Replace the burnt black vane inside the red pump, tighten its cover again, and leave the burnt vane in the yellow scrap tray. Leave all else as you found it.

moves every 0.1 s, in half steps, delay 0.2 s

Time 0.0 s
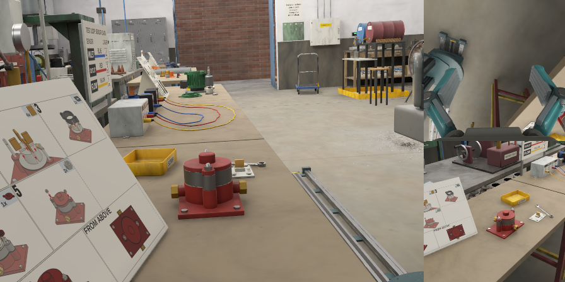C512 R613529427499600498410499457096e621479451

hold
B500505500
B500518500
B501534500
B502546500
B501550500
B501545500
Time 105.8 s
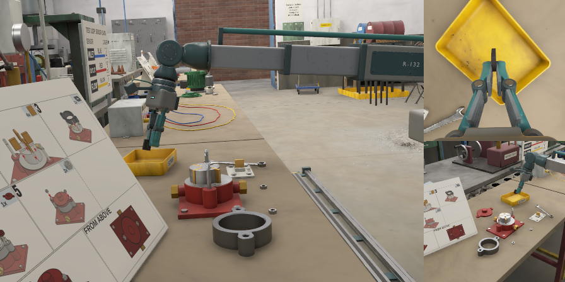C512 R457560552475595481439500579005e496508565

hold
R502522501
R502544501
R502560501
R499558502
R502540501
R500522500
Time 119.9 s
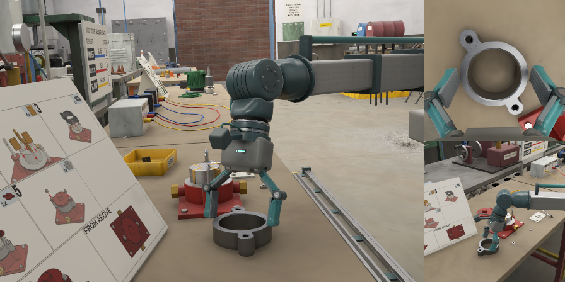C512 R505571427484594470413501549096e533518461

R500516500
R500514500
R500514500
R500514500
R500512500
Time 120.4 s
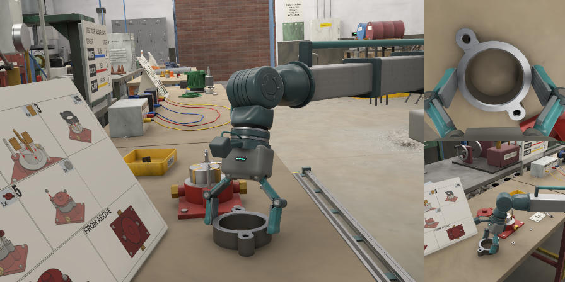C512 R505574427484594470413501549096e533521460

hold
hold
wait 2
R500500500500500500484
hold
hold
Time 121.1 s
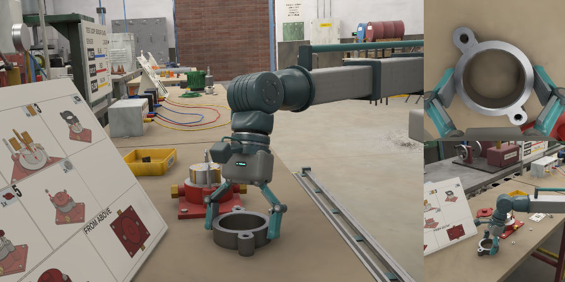C512 R505575427484594470413501549096e533522461

R500500500
hold
hold
R500486500
R500462500
R499432504
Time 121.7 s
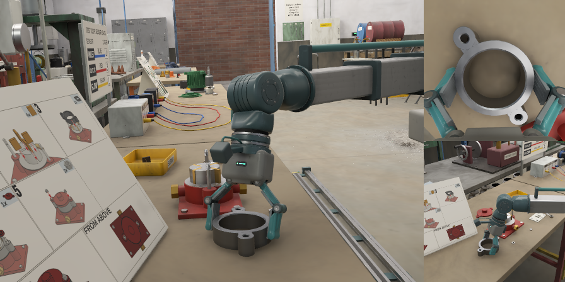C512 R505575427484594470413501549094e534522461

R497402513
R494388532
R485388553
R480400584
R469420614
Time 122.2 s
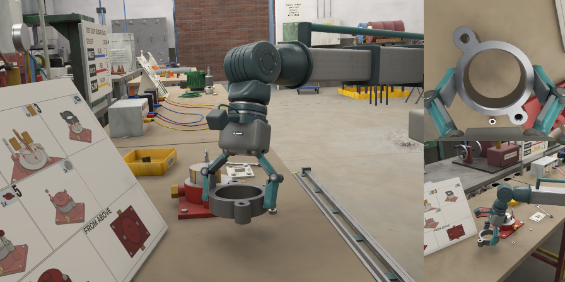C512 R504559431484594470413501549094e533508464

R464438638
R460452651
R461462654
R459472653
R465492628
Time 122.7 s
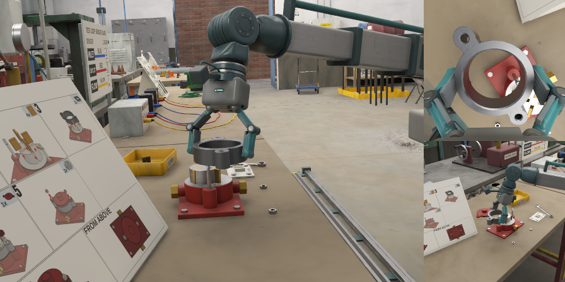C512 R497547454484594469413501549094e529498482

R476518588
R488530548
R496524520
hold
hold
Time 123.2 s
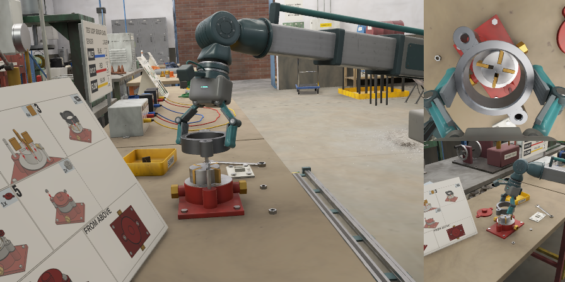C512 R492550474484594470413501549094e523500502

R502496501
hold
hold
R503498500
R504502501500502500500
R504506501
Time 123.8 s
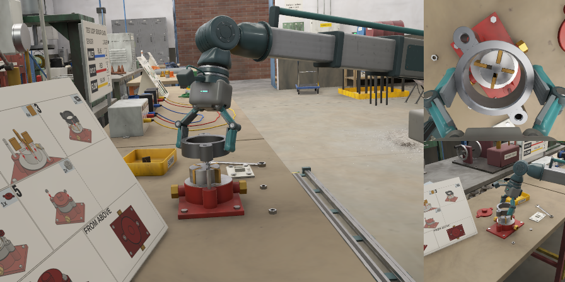C512 R492550474484594470413501549094e524500502

R502508501
R502510501
R500510500
R502510501
R502510501
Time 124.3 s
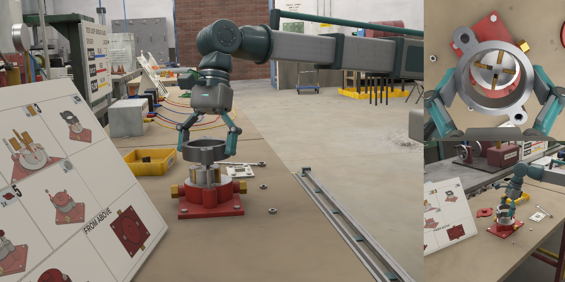C512 R492553474484594470413501550094e524503502

R502510501
R502508501
R502508501
R502508501
R502508501
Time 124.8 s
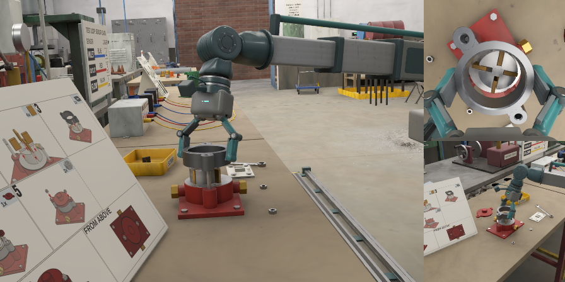C512 R492556474483594470413501550094e524505502

R500508500
R500508500
R502510501
R502510501
R502510501
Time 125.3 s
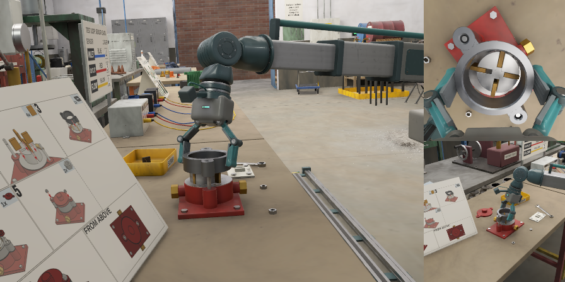C512 R492558474484594470413501550094e524508502

R502510501
R502508501
R502508501
R502508501
R502508501
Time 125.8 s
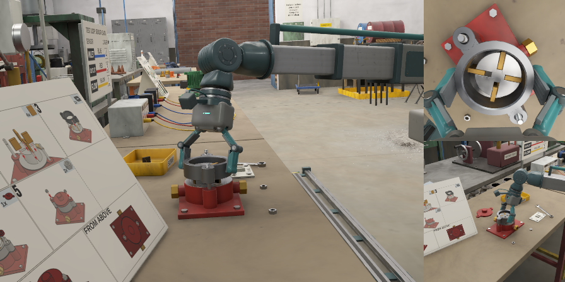C512 R492561474483594470413501550094e524510502

R502508501
R502504501
hold
hold
R500502500500500500510
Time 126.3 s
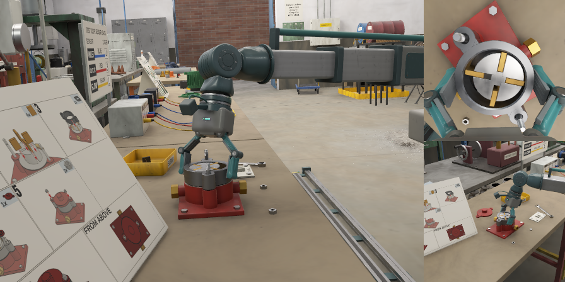C512 R492564474484594470413501550094e524512502

hold
R500498500
R500480500
R500458500
R500438500
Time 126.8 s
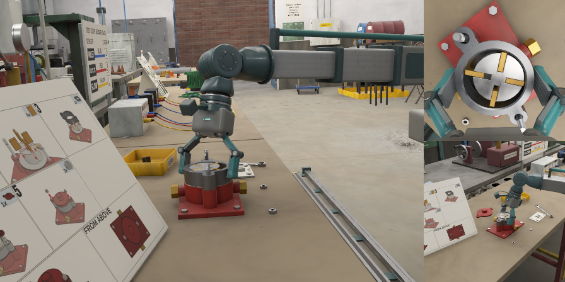C512 R492563474483594470413501550096e524512502

R500428500
R497422500
R492422501502494501460
R479440506508464512460
R467462508516430524460
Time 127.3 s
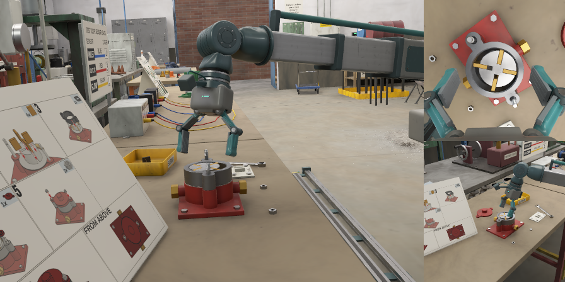C512 R492550474483594470413500549096e524500502

R457486510524400534460
R453500512530382539466
R453508512533374542500
R455512511534372540500
R460512510535370539500
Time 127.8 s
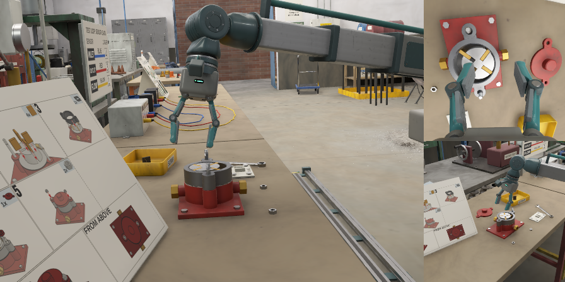C512 R485545476482594473402480496051e519496502

R461512508536370537500
R462512510536370537500
R464512508538370536500
R464510508539370534500
R464510508540368533500
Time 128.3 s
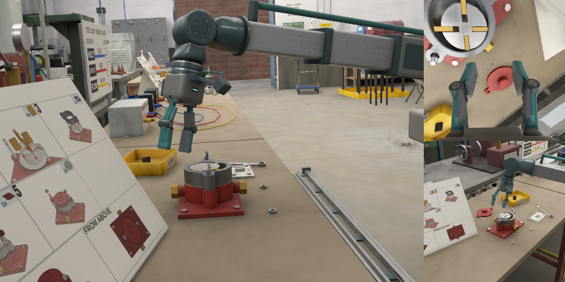C512 R476548478478595479459471414051e511498501

R464510508540368530500
R465510509542368528500
R467508508543370527500
R467508508543370527500
R467510508544370525500
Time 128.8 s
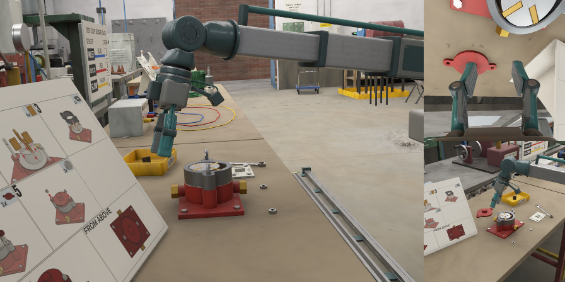C512 R469550480475595484548498412051e506499499

R467510508546368524500
R465510509547368522500
R464510508547370520500
R462512510548370518500
R462512510549370517500
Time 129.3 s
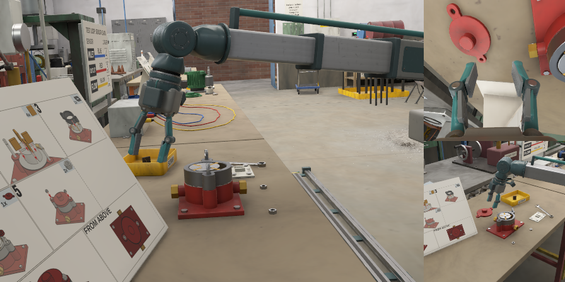C512 R462552482471595489595527487051e501501498

R462512510549370517500
R460510510551370515500
R457512510552370514500
R454514510552370511500
R453520512550376509500
